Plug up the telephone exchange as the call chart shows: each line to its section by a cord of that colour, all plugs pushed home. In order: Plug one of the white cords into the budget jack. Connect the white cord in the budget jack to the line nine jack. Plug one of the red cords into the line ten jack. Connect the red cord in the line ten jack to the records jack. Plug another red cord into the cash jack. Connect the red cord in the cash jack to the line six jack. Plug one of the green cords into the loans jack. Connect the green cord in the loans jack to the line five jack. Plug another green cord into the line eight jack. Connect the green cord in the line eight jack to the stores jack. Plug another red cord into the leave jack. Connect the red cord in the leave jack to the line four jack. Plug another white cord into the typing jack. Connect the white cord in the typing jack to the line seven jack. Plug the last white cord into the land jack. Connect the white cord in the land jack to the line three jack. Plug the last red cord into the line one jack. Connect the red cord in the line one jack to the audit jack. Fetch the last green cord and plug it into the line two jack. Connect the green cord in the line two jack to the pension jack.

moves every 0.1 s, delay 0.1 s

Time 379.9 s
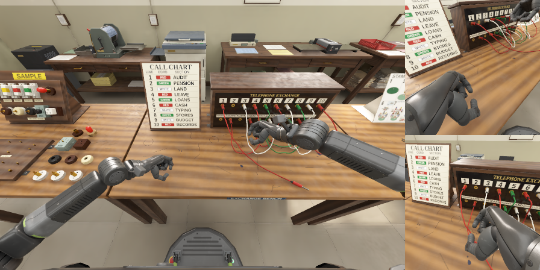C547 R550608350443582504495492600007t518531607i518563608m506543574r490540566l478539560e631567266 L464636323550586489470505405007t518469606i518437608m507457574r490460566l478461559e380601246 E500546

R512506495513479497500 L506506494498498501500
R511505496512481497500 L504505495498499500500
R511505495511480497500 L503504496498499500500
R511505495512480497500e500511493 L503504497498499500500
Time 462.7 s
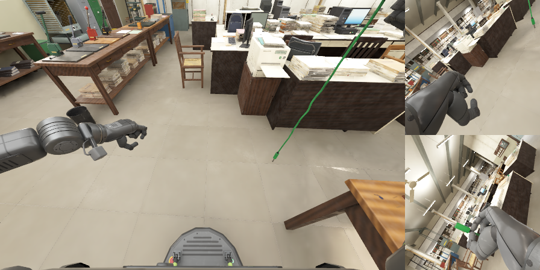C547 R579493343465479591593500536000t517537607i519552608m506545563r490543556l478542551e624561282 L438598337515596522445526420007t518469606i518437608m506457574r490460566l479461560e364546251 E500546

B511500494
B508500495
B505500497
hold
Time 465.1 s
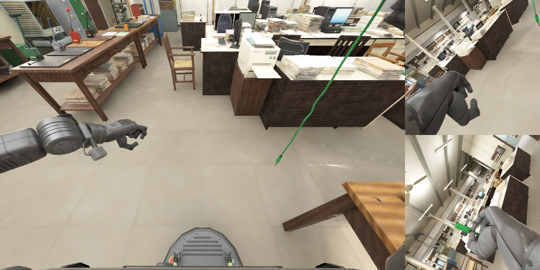C547 R579493343465479591593500536000t517537607i519552608m506545563r490543556l478542551e624561283 L438598337515596522446527420007t518469606i518437608m506457574r490460566l479461560e364546252 E500546

B529499482
B532499480
B535498478
B538498476
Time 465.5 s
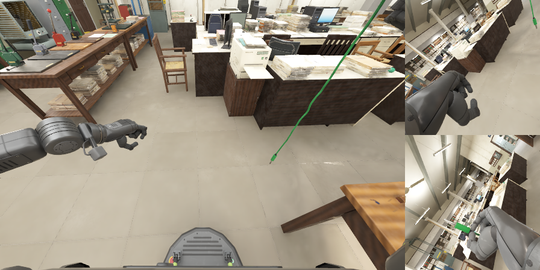C547 R579493343465479591593500536000t517537607i519552608m506545563r490543556l478542551e624561283 L438598337515596522446527420007t518469606i518437608m506457574r490460566l479461560e364546252 E500546

B540498475
B542498473
B545498471
B549497470
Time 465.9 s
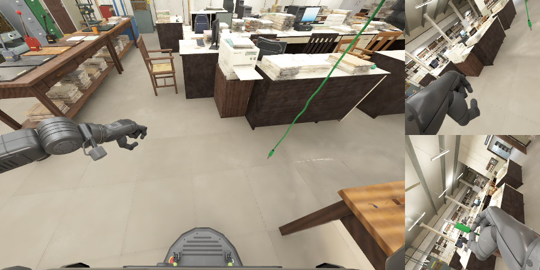C547 R579493343465479591593500536000t517537607i519552608m506545563r490543556l478542551e624561283 L438598337515596522445527420007t518469606i518437608m506457574r490460566l479461560e364546252 E500546

B551497469
B552497467
B554497465
B557497464
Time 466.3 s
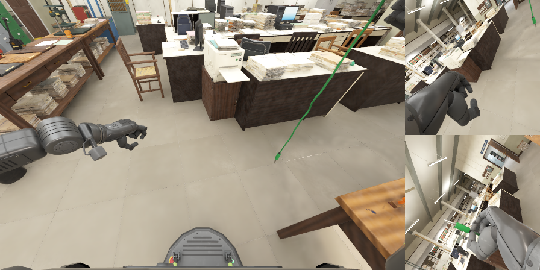C547 R579493343465479591593500536000t517537607i519552608m506545563r490543556l478542551e624561283 L438598337515596522445527420007t518469606i518437608m506457574r490460566l479461560e364546252 E500546

B559496464
B561496462
B562496461
B564496460
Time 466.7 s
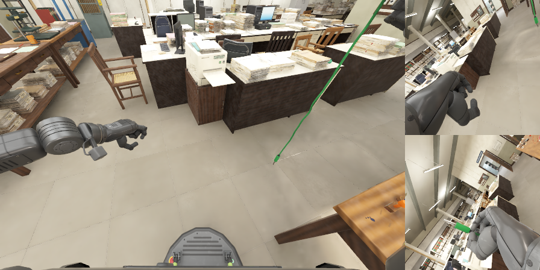C547 R579493343465479591593500536000t517537607i519552608m506545563r490543556l478542551e624561282 L438598337515596522445526420007t518469606i518437608m506457574r490460566l479461560e364546252 E500546

B566496459
B567496458
B568495457
B568495457
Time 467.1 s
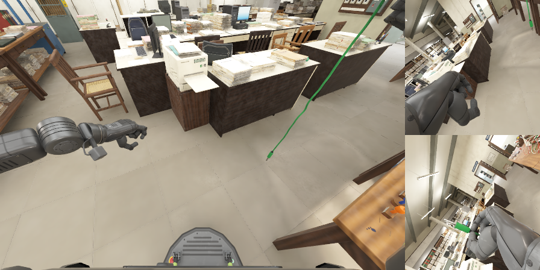C547 R579493343465479591593500536000t517537607i519552608m506545563r490543556l478542551e624561283 L438598337515596522446527420007t518469606i518437608m506457574r490460566l479461560e364546252 E500546

B569495456
B571495456
B573495455
B572495455
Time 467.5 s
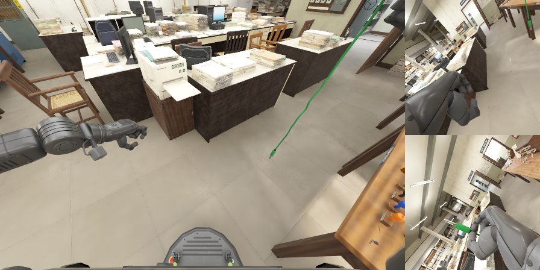C546 R579493343465479591593500536000t517537607i519552608m506545563r490543556l478542551e624561283 L438598337515596522445527421007t518469606i518437608m506457574r490460566l479461560e364546252 E500546

B571495455
B573495454
B573495454
B573495454
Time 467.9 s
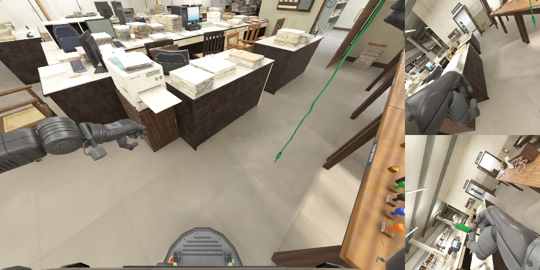C547 R579493343465479591593500536000t517537607i519552608m506545563r490543556l478542551e624561283 L438598337515596522445527420007t518469606i518437608m506457574r490460566l479461560e364546252 E500546

B573495454
B571495455
B571495456
B571496456
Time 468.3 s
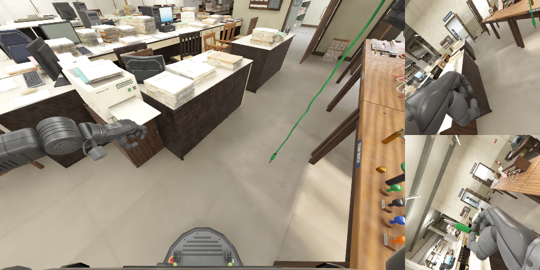C547 R579493343465480591593500536000t517537607i519552608m506545563r490543556l478542551e624561282 L438598337515596522445526420007t518469606i518437608m506457574r490460566l479461560e364546251 E500546

B571496455
B569495456
B569495457
B568495458
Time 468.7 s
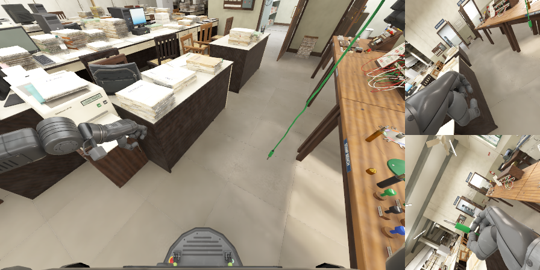C547 R579493343465479591593500536000t517537607i519552608m506545563r490543556l478542551e624561283 L438598337515596522445527420007t518469606i518437608m506457574r490460566l479461560e364546252 E500546

B566496459
B565496459
B563496460
B561496461
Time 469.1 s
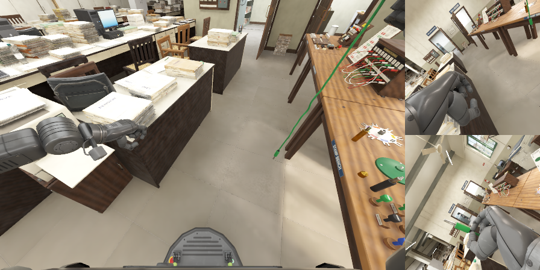C547 R579493343465479591593500536000t517537607i519552608m506545563r490543556l478542551e624561282 L438598337515596522445526420007t518469606i518437608m506457574r490460566l479461560e364546251 E500546

B560496463
B558497464
B556497465
B552497467
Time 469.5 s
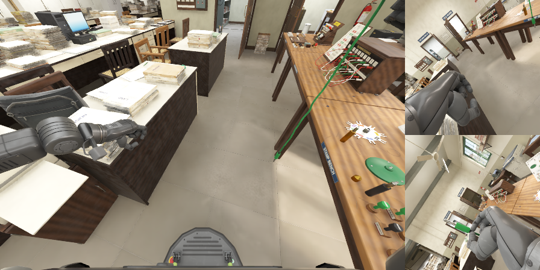C547 R579493343465480591593500536000t517537607i519552608m506545563r490543556l478542551e624561282 L438598337515596522445526420007t518469606i518437608m506457574r490460566l479461560e364546251 E500546

B551497468
B549497469
B547497471
B544498473
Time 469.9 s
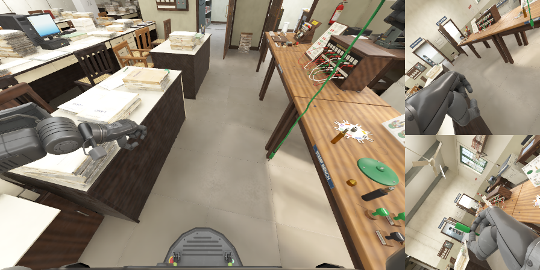C547 R579493343465480591593500536000t517537607i519552608m506545563r490543556l478542551e624561282 L438598337515596522445526420007t518469606i518437608m506457574r490460566l479461560e364546251 E500546

B542498474
B539498475
B536498477
B533499479
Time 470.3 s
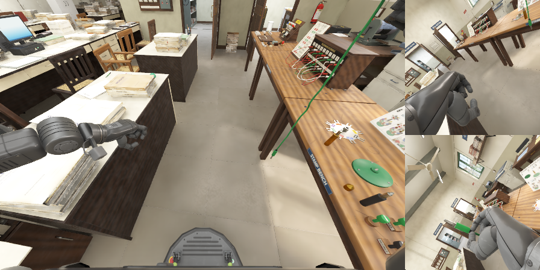C547 R579493343465480591593500536000t517537607i519552608m506545563r490543556l478542551e624561282 L438598337515596522445526420007t518469606i518437608m506457574r490460566l479461560e364546251 E500546

B530499481
B527499483
B525499485
B522499487
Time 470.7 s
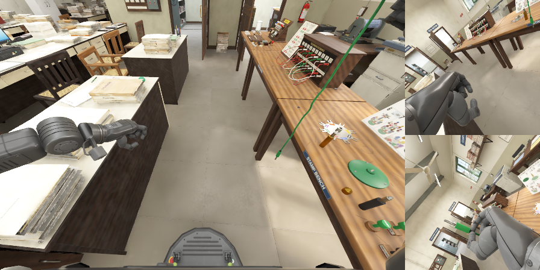C547 R579493343465479591593500536000t517537607i519552608m506545563r490543556l478542551e624561282 L438598337515596522445526420007t518469606i518437608m506457574r490460566l479461560e364546251 E500546

B519499488
B515499490
B512499492
B509500495
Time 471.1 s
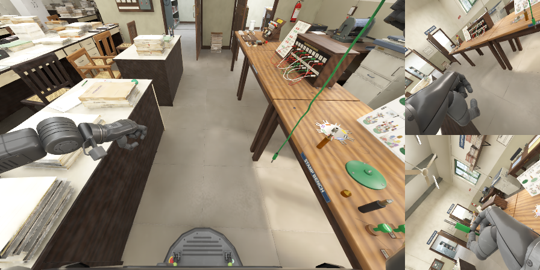C547 R579493343465480591593500536000t517537607i519552608m506545563r490543556l478542551e624561282 L438598337515596522445526420007t518469606i518437608m506457574r490460566l479461560e364546251 E500546

B506500497
hold
B503500499
B508500499
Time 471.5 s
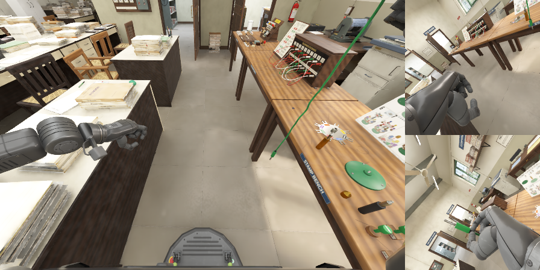C547 R579493343465479591593500536000t517537607i519552608m506545563r490543556l478542551e624561283 L438598337515596522445526420007t518469606i518437608m506457574r490460566l479461560e364546252 E500546

B515500500
B521500500
B528500500
B535500500
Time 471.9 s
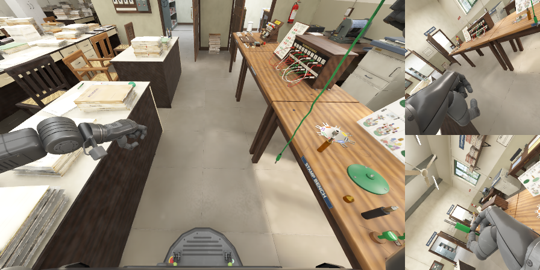C546 R579493343465479591593500536000t517537607i519552608m506545563r490543556l478542551e624562284 L438598337515596522446527421007t518469606i518437608m506457574r490460566l479461560e364546253 E500546

B540500500
B545500500
B551500500
B554500500
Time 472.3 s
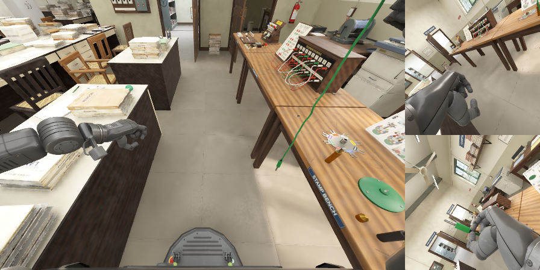C546 R579493343465479591593500536000t517537607i519552608m506545563r490543556l478542551e624561284 L438598337515596522446527421007t518469606i518437608m506457574r490460566l479461560e364546253 E500546

B557500499
B561500499
B564500500
B566500500
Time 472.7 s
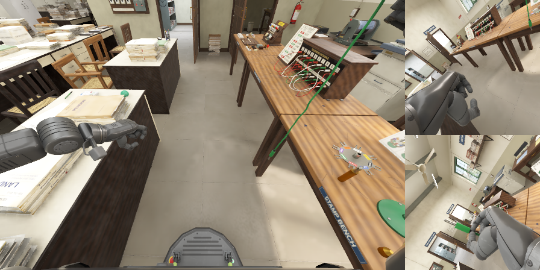C547 R579493343465479591593500536000t517537607i519552608m506545563r490543556l478542551e624561283 L438598337515596522445527420007t518469606i518437608m506457574r490460566l479461560e364546252 E500546

B568500500
B569500499
B568500499
B569500500
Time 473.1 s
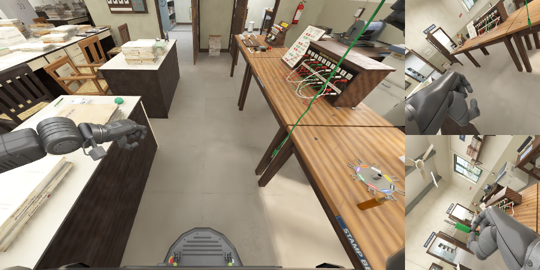C547 R579493343465479591593500536000t517537607i519552608m506545563r490543556l478542551e624561283 L438598337515596522445527420007t518469606i518437608m506457574r490460566l479461560e364546252 E500546

B566500500
B565500500
B562500499
B558500500
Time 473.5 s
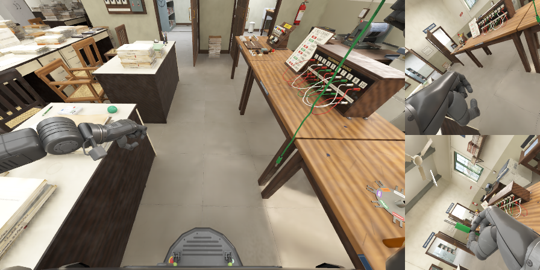C547 R579494343465480591593500536000t517537607i519552608m506545563r490543556l478542551e624561282 L438598337515596522445526420007t518469606i518437608m506457574r490460566l479461560e364546251 E500546

B555500500
B550500500
B545500499
B540500500
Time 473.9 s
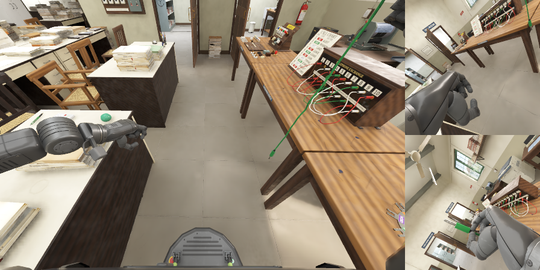C547 R579493343465480591593500536000t517537607i519552608m506545563r490543556l478542551e624561282 L438598337515596522445526420007t518469606i518437608m506457574r490460566l479461560e364546251 E500546

B534500500
B528500500
B522500500
B516500500
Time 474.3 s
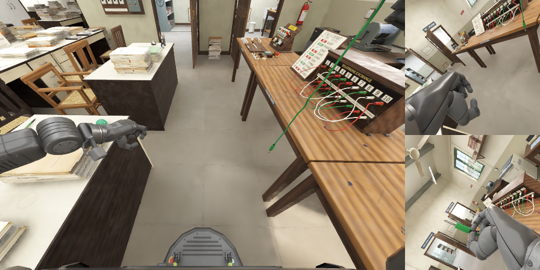C547 R579494342465480591593500536000t517537607i519552608m506545563r490543556l478542551e624561282 L438598336515596522445526420007t518469606i518437608m506457574r490460566l479461560e364546250 E500546

B509500500
hold
hold
hold
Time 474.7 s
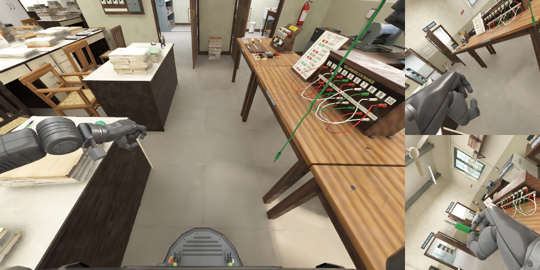C547 R579493342465479591593500536000t517537607i519552608m506545563r490543556l478542551e624561282 L438598337515596522445526420007t518469606i518437608m506457574r490460566l479461560e364546251 E500546

hold
hold
hold
hold
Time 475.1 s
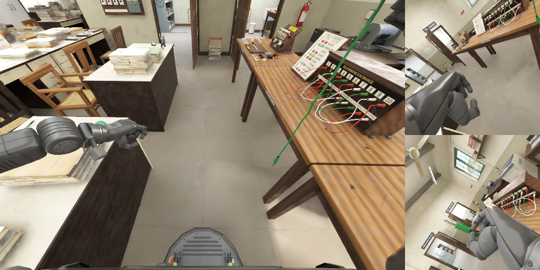C547 R579493343465479591593500536000t517537607i519552608m506545563r490543556l478542551e624561282 L438598337515596522446526420007t518469606i518437608m506457574r490460566l479461560e364546252 E500546

hold
hold
hold
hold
